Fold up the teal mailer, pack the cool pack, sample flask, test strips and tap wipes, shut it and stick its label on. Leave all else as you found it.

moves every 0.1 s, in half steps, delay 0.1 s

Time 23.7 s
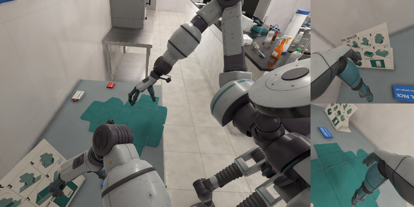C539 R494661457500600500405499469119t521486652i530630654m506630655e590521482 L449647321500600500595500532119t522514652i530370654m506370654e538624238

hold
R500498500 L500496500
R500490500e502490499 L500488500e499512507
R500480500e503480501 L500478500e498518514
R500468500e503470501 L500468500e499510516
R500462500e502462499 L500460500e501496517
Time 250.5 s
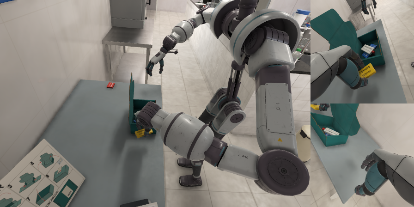C539 R513662552500600500412500452069t521513654i530602655m505602655e610569643 L497670407500600500539500408035t521471653i530415654m506417655e595607314

L500484610500508502500
L500484610500506500500
L500482612502506500500
L498486610502506500500
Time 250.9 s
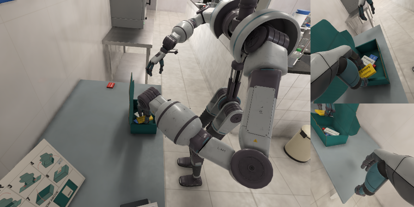C539 R513662552500600500412500452069t521513654i530602655m505602655e610569643 L497667430500600500535500406035t521471653i530415654m506417655e585620325

L496502602500506500500
L494524588500506500500
L493554554
L490576520
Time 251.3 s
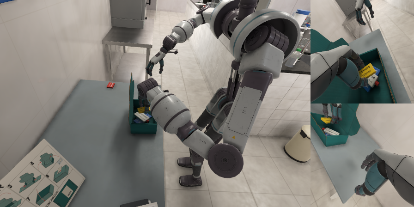C539 R513662552500600500412500452069t521513654i530602655m505602655e610569643 L496669450500600500531500405035t521471653i530415654m506417655e574631339

L492574500
L496556496
L498536498
L498526500t500488498m501505498
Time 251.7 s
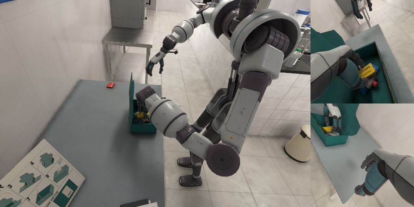C539 R513662551500600500412500452069t521513654i530602655m505602655e610569643 L495682451500600500531500405035t521471653i530415654m506417655e575636343

L498514500
hold
hold
R456506501500508500500 Lt500491498i499506499m500504499
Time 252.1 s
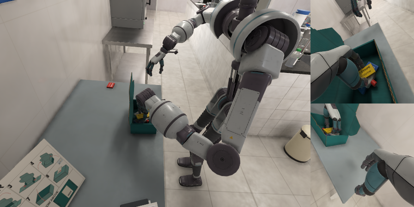C539 R513662552500600500412500452069t521513654i530602655m505602655e610569643 L494684451500600500531500405035t521471654i530416654m507417654e576636344

R412512502500514500500 Lt500497500i500502500m500501500
R388516502500518500500 Lt500501500i500499500m500499500
R386514503500518500500
R386512502502520500500 Lt500501500i500499500m500499500
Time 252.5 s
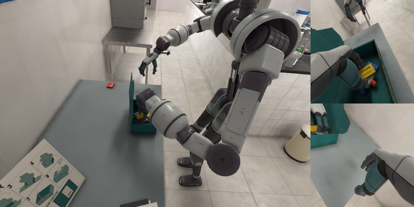C539 R497665552501600499408501461069t521513654i530602655m506602655e606586639 L494684451500600500531500405037t521473654i530414655m507416655e576636344

R388512500502520502500 L500496498t500501500i500499500
R388512500502518502500 L504462498t500503500i500497500m500497500
R388512502502518502500 L508424496t500507500i500493500m500492500
R388512502502518502500 L514408478500492500500t500508500i500490500m500489500
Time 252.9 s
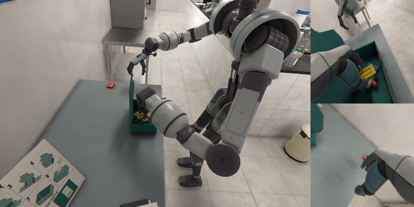C539 R474667552502600499404501473069t521513654i530602655m506602655e594607628 L495679451500600500531500405042t521475654i530412655m506413655e576636343

R390514502502520502500 L519422456500484498500t500508500i500490500m500489500
R390514500502520502500 L522452429500474498500t500504500
R390512500502518504500e423536440 L524476413500468500500m499497500e573460436
R390514500502518504500e421528440 L526492405500464500500
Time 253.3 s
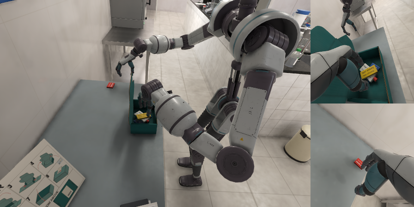C539 R451670553502600499401502486069t521513654i530602655m506602655e578619616 L499666441500600500543500410061t521483654i530401655m506401655e579628334

R388512502502520502500 L526494405500464500500
R388514502502520502500 L524494405500464500500
R396512502502518502500 L524494405500464500500
R434508501 L524494405500464500500
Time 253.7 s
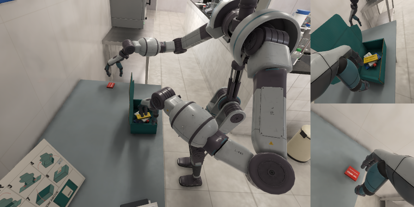C539 R429673554502600499400502499069t521513654i530602655m506602655e561624603 L504664421500600500565500424062t521483654i530401655m505401655e597617320

R474502501 L524494405500466500500
L524492411498468500500
L524492419498470500500
L517496442498478500500e527420469
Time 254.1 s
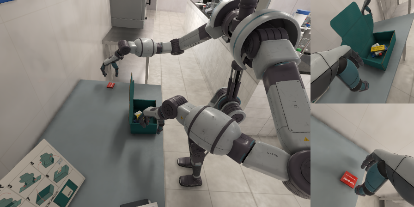C539 R423673554501600500400501502069t521513654i530602655m506602655e555624597 L509662402500600500582501442062t521483654i530401655m505401655e611598309

L505500472e508456484
L498502494500496498500
hold
L500498500500500500500
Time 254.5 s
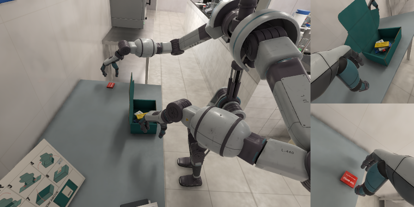C539 R423674554501600500400501502069t521513654i530602655m506602655e555625597 L510662396500600501586500449062t521483654i530401655m505401655e614588305

hold
hold
hold
hold
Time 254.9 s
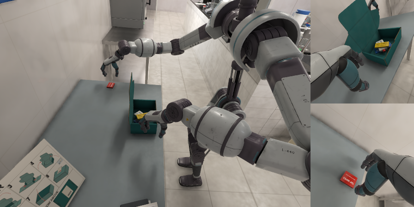C539 R423674554501600500400501502069t521513654i530602655m506602655e555625597 L510662396500600500586500448062t521483654i530401655m505401655e614588305

R497530476
R497560456
R499578458
R498566478
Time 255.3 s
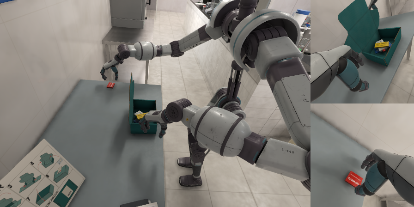C539 R423682548501600500400501502069t521513654i530602655m506602655e555628594 L510662396500600500586500448062t521483654i530401655m505401655e614588305

R500552494
R502540498
R500530500
R500524500
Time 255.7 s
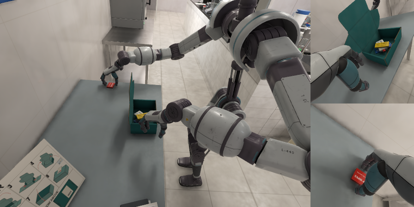C539 R422692547501600500400501502069t521513654i530602655m506602655e555632589 L510662396500600500586500448062t521483654i530401655m505401655e614588305

R500516500
R502512500
Ri500501500
hold
Rt500500499i500501500m501501500
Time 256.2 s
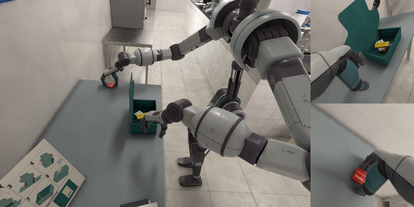C539 R422693547500600500400500502068t521513654i530602654m505602654e555632589 L510662396500600500586500448062t521483654i530401655m505401655e614588305

R502508500
R502504500m501502501
R500504500i500501501
hold
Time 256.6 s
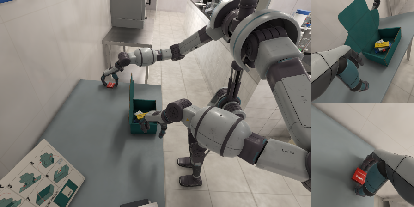C539 R423693547500600500400500502069t521513653i530603654m506603654e556632589 L510662396500600500586500448062t521483654i530401655m505401655e614588305

hold
Rt500500501m499501500
Rt500503501i500499500m499499500
Rt500506501i500496500m500495500
Rt500505500m500495500
Rt500504500i500495500m500495500
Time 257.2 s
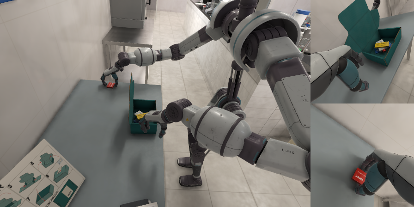C539 R422693547500600500400500502065t521516654i530601655m506602655e555632589 L510662396500600500586500448062t521483654i530401655m505401655e614588305

Rt500504500m500495500
Rm500495500
Rt500504500i500495500m500495500
Rt500504500i500495500m500495500
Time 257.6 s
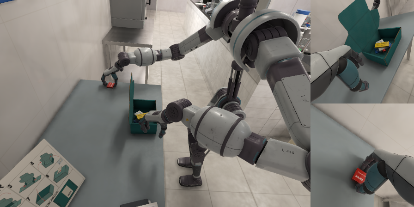C539 R422693547500600500400500502056t521520654i529599655m506595655e555632589 L510662396500600500586500448062t521483654i530401655m505401655e614588305

Rt500504500i500494500m500495500
Rt500505500i500494500m500495500
Rt500500499i500493499m500500499
Ri500493499
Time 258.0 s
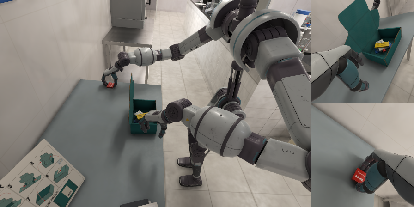C539 R422693547500600500400500502049t522523654i529595655m506590655e555632589 L510662396500600500586500448062t521483654i530401655m505401655e614588305

Ri500493500
Rt500503500i500499500m500499500
Rt500508499i500497499m500498500
Rt501513499i500494499m500496500
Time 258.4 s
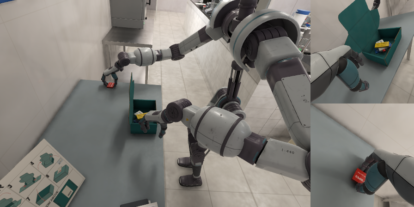C539 R422693547500600500400500502048t521522653i529591655m506590654e555632589 L510662396500600500586500448062t521483654i530401655m505401655e614588305

Rt501512498m500496499
Ri500491499m500495499
hold
Rt500511499
hold
R502502500
